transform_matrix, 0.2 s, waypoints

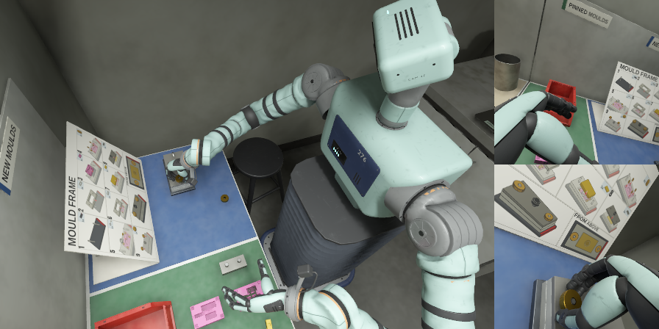R 528 -258 866, -1 -1 -100, 80 -60 0, 26, tips 14 19 105, 21 58 106, 6 58 106. L 439 165 1028, 21 -87 -44, -94 -30 15, 81, tips 13 10 103, 18 -89 104, 3 -89 105. Base. Camera 512 307 1682, -23 -54 -81, -94 34 4
right matrix: 0.601 0.799 -0.006 0.528 0.799 -0.601 -0.013 -0.258 -0.014 0.003 -1.000 0.866; gripper: 0.026; thumb: 0.014 0.019 0.105; index: 0.021 0.058 0.106; middle: 0.006 0.058 0.106
left matrix: 0.266 -0.942 0.206 0.439 -0.386 -0.300 -0.873 0.165 0.883 0.153 -0.443 1.028; gripper: 0.081; thumb: 0.013 0.010 0.103; index: 0.018 -0.089 0.104; middle: 0.003 -0.089 0.105
base: 0.000 0.000 0.000

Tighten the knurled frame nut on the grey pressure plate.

right matrix: -0.257 0.966 -0.007 0.525 0.966 0.257 0.001 -0.257 0.003 -0.007 -1.000 0.866; gripper: 0.036; thumb: 0.012 0.016 0.105; index: 0.020 0.064 0.106; middle: 0.006 0.063 0.106
left matrix: 0.265 -0.942 0.207 0.439 -0.386 -0.300 -0.872 0.165 0.883 0.152 -0.443 1.028
